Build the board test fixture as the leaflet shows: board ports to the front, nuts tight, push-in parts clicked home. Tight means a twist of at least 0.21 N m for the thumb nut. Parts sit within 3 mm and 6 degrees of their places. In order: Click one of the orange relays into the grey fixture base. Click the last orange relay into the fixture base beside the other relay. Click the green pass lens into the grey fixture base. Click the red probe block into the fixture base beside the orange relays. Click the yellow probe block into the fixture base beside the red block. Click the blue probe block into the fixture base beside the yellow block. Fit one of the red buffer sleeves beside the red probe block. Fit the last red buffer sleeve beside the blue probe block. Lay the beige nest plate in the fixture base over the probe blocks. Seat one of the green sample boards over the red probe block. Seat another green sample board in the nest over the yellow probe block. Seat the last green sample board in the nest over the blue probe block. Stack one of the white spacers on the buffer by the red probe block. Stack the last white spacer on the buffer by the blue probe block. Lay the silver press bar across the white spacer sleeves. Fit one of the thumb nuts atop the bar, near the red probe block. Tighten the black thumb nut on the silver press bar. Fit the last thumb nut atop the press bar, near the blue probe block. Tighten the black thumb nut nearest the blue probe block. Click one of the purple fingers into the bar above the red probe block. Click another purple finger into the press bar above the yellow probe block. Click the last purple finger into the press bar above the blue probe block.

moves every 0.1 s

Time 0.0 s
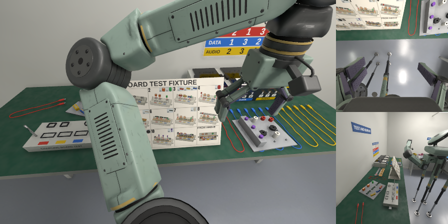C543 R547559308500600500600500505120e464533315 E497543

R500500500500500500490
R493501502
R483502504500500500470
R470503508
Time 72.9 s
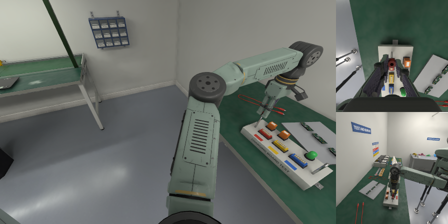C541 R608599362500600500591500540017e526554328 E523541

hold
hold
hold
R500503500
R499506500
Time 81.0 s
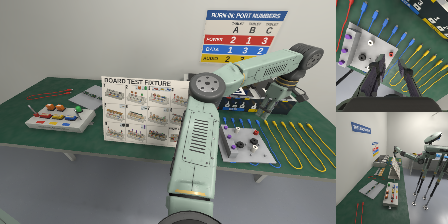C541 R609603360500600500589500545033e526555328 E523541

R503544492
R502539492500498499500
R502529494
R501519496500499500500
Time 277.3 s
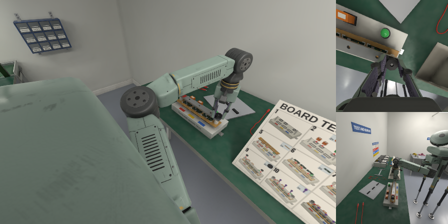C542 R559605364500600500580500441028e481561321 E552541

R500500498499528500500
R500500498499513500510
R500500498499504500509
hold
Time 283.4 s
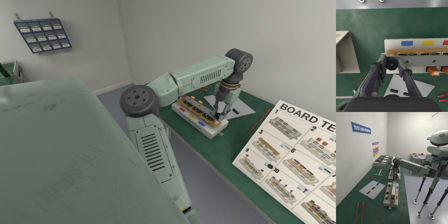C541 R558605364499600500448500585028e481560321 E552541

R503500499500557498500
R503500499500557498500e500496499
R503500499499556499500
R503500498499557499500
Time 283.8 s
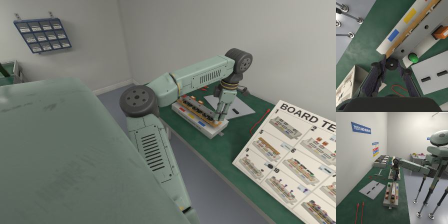C541 R558605364500600500527500596028e481560321 E552541

R503500498499557499500e500505501
R503500498499557499500e501494499
R502500497499556499500
R502500497499556499500
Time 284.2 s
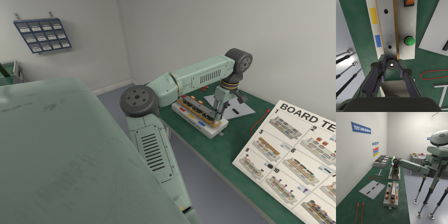C541 R558605364500600500589500546028e481560321 E552541

R502500497499557499500e499507501
R502500497499557499500e499494498
R501500497499547499500
R501500497499528499500
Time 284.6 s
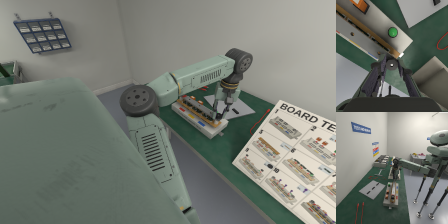C541 R559605364500600500596500472028e481560321 E552541

R500500497499514500500
hold
R500500498499503499500
hold
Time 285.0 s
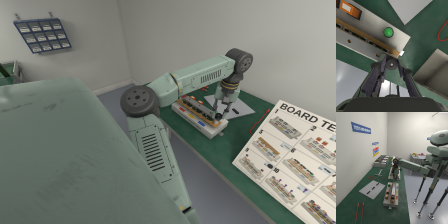C541 R559605364500600500592500462029e481560321 E552541

hold
R500500498499501499510
R500500498499501499509
hold
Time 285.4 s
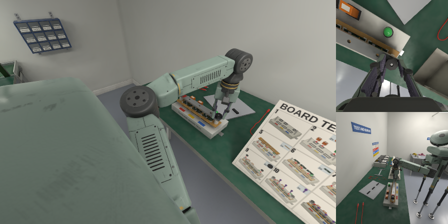C541 R559605364500600500592500461034e481561321 E552541

hold
R500500500
hold
hold
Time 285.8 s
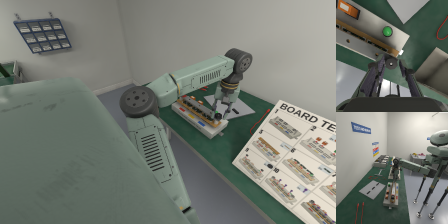C541 R559605364501600499592499460038e481561321 E552541

E492500
E470500
E437500
E404500
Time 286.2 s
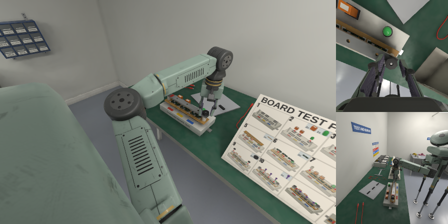C541 R538605371501600499597499474038e467561317 E543541

E377500
E365500
E371500
E391500
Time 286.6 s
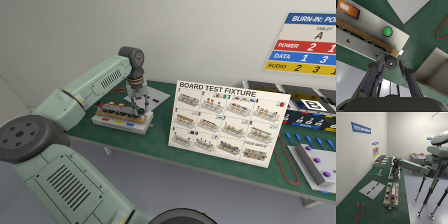C541 R458605370501600500596499529038e425561287 E512541

E424500
hold
hold
hold
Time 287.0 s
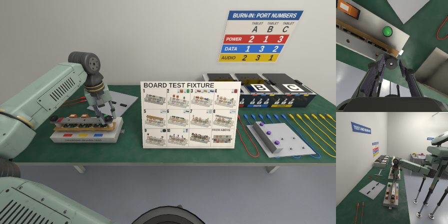C541 R431605359501600500588499547038e415561271 E500541

hold
hold
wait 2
R500489500
R503479499500500500493
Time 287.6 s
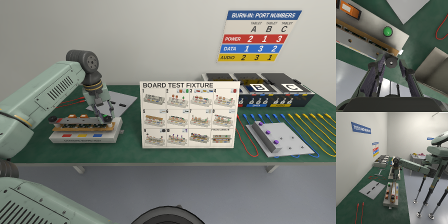C541 R430602359501600500588499547038e415560271 E500541

R515475495500500501500
R529479490500499502491
R541485486
R548490483500499501500
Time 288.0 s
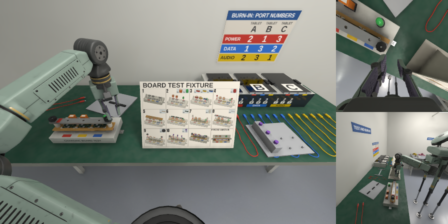C541 R444594354499600501588501548028e417554270 E500541

R552494483e505486500
R552495485500499500500e506487504
R553496486e507489509
R554496487500499499500e508490512
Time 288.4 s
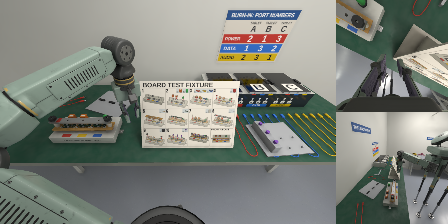C541 R466592348498600501587501549028e419549272 E500541

R554497488499499499500e511488516
R553497489499499499500
R555498490500499499500
R556499491500499499500e515496529
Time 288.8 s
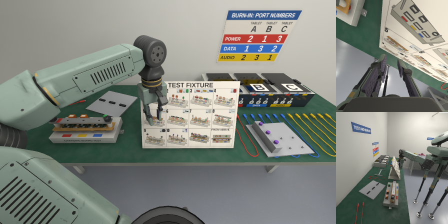C541 R488591343498600501586501551028e425544279 E500541

R555500492e517503535
R556500493500499499500e521499535
R555501494e525501537
R554501495500499499500e528504540
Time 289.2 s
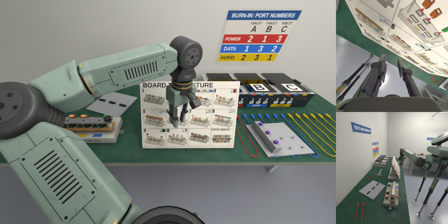C541 R512591340498600501586501552028e433543294 E500541

R554503497500499499500e532501537
R555503498500499499500e536502538
R556503499500499499500e540507539
R555504501500499499500e542504534
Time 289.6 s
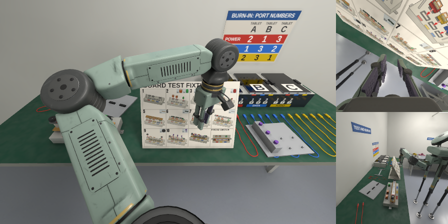C541 R535593340499600500585501553028e449545311 E500541

R554506502500499500500
R554506503500499500500
R553507505501499499500e546512528
R554508507501499499500e548517527
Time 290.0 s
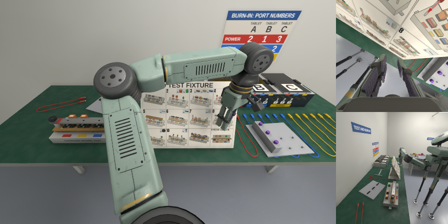C541 R558596341498600500584501555028e469546323 E500541

R552510509500499499500
R553511511501499499500
R552512513501499499500
R551512516501499499500
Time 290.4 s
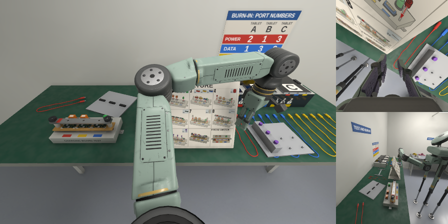C541 R580600346498600500583502556028e490550330 E500541

R550514519
R549516521501499499500
R547517524
R543518526501499499500
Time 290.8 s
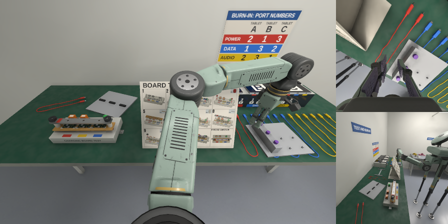C541 R601607355498600500582502557028e512555331 E500541

R540519529501499499500e548510492
R534518528501499499500
R525513523
R516510517
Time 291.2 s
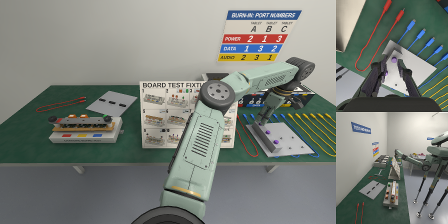C541 R614613365499600499581502558028e532560327 E500541

R507505510
hold
hold
hold
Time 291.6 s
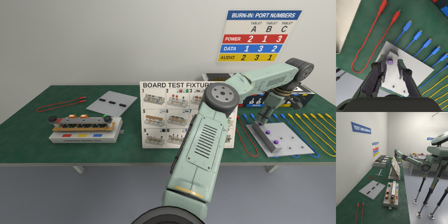C541 R615614366499600500581501558028e535561326 E500541

hold
R499504498500499500500
R498508495
R498511496
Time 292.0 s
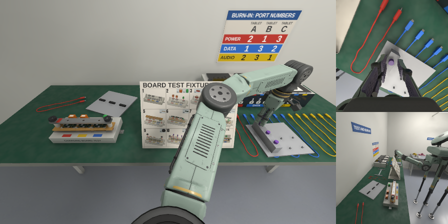C541 R615616365499600500581500559028e534561327 E500541

R499510498
R499506500
hold
hold
R500500500500500500472
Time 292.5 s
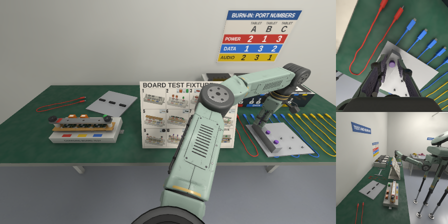C541 R614618365499600500581501559028e533562328 E500541

hold
hold
hold
hold
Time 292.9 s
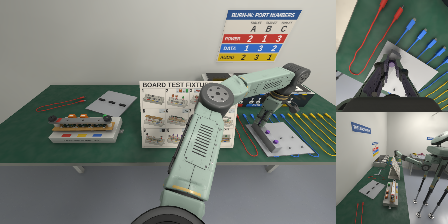C541 R614618365499600500581501559016e533562328 E500541

hold
hold
hold
hold
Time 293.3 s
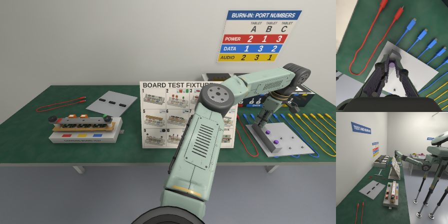C541 R614618365499600500581501559015e533562328 E500541

hold
R501489500
R501478500
R500469499
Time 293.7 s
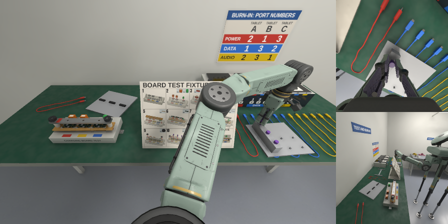C541 R614614365499600500581501559015e533561327 E500541

R499467499
R494467496
R487468490
R472474482
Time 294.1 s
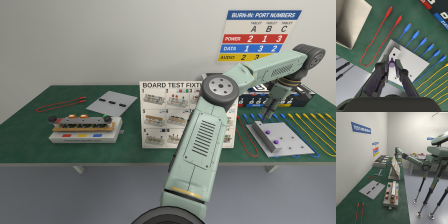C541 R612600363499600501581500559015e531553326 E500541

R460483477500500501500
R452486475500499501500
R450486476
R450486478
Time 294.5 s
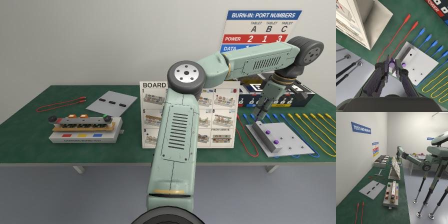C541 R594593353499600503580499559015e508546328 E500541

R449487480
R447489483498499501500
R446490485
R446492487
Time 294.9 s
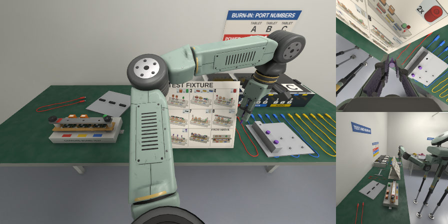C541 R572588345499600502580500560015e485542326 E500541

R446493489
R446494491499499500500
R444494493
R444495495499499501500
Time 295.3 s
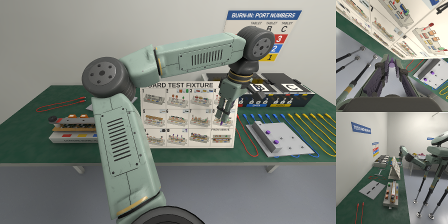C541 R549585341499600502579499561015e463542318 E500541

R443496496
R443498498
R442498500e457509471
R443499501
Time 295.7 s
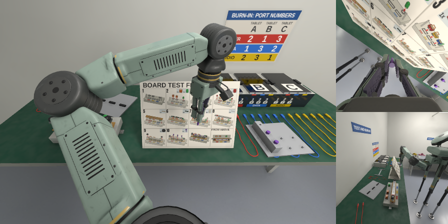C541 R525584340499600501579500561015e444545307 E500541

R444499502500499500500
R443500503
R444500504499499501500e471504465
R444500505e475496461
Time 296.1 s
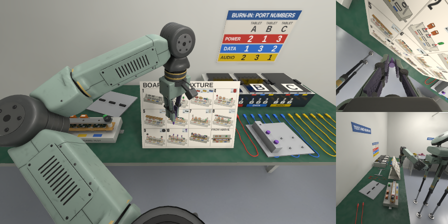C541 R501584341499600501578500562015e430550293 E500541

R445500505500499501500e478499463
R444500506e481497462
R445500507e485497466
R446500508e487504473
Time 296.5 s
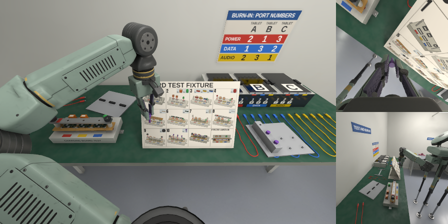C541 R478584344499600501578500563015e422549278 E500541

R445501508500499500500e490501474
R444501508e494494474
R445499508
R446499508501499501500
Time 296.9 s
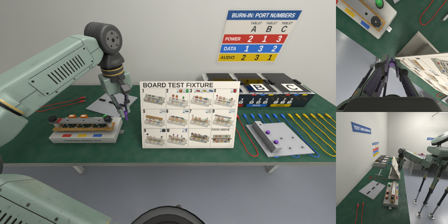C541 R454584347499600501577500563015e418549268 E500541

R446500508
R444501508500499501500
R445501509
R445500509e500500500
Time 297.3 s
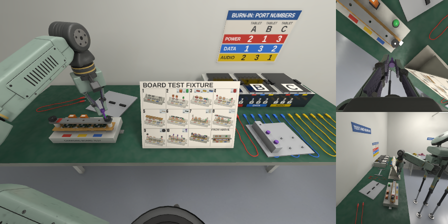C541 R431584350499600501577500564015e416552266 E500541

R445500509e504488499
R446500508501499501500e504489502
R445499508
R446500508
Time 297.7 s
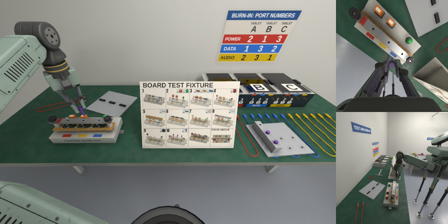C541 R408584353500600501576500565015e417550267 E500541

R445501507500499501500
R451507506500497502500
R458513505500496502500
R476518504501499501500
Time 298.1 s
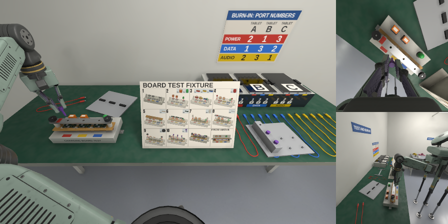C541 R386587355499600501574500568015e419552275 E500541

R491519503501502501500
R499512502500503501500
R501504501
R501500501500500500500
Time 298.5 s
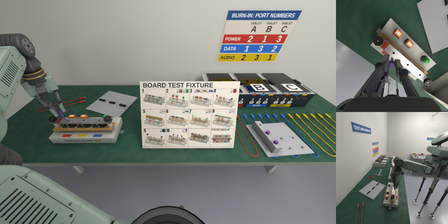C541 R384592356498600501576501565015e418555275 E500541

hold
hold
hold
hold
R499500506
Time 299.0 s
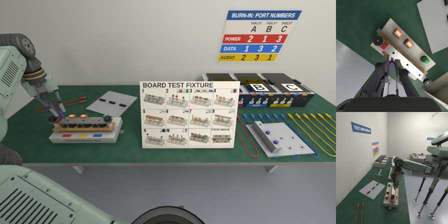C541 R384592356498600501575501566015e418555275 E500541

R497500510500500499500
R498501509
hold
R500500500
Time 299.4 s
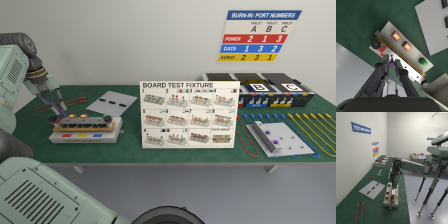C541 R383592359499600501575500566015e420555279 E500541

hold
hold
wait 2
R500504500
R499507500
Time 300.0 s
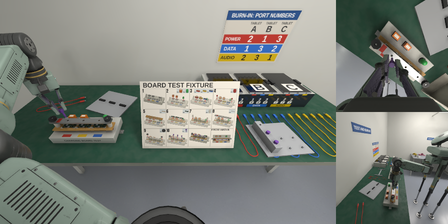C541 R383592359499600501575500566015e419555279 E500541

R499509500
R499509500
R500511500
R500512500
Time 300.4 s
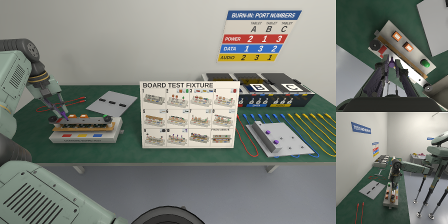C541 R383596359499600501575500566015e418557278 E500541

R500516500
R500519500
R500517500
R499512500
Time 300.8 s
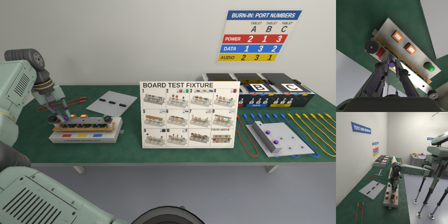C541 R383604359499600501575500566015e417561276 E500541

R499508500
R500507500
R500508500
R500510500
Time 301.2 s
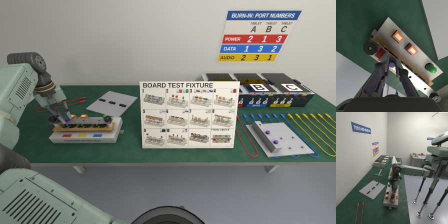C541 R383605359499600502575500566015e416562276 E500541

hold
hold
R499503500
R499498500
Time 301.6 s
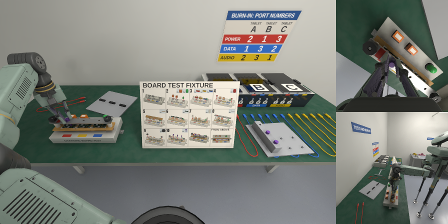C541 R383605359499600501575500566015e417562276 E500541

R500496500
hold
hold
R500496500500500500510
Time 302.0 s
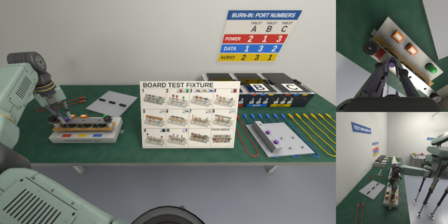C542 R383605359499600501575500566015e417562276 E500541

R500496500500500500509
hold
hold
hold
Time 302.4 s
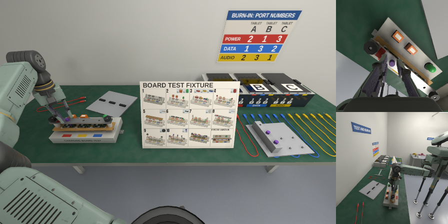C541 R383604359499600501575500566024e417561277 E500541

hold
hold
R501489500
R505479499500499500504
R521478496
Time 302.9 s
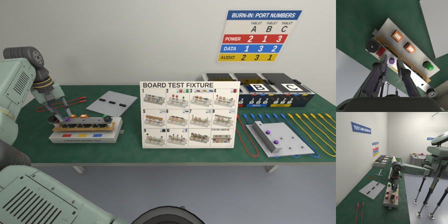C541 R384600359499600501575500566025e418559277 E500541

R537485494
R548493492
R553498491
R554500491
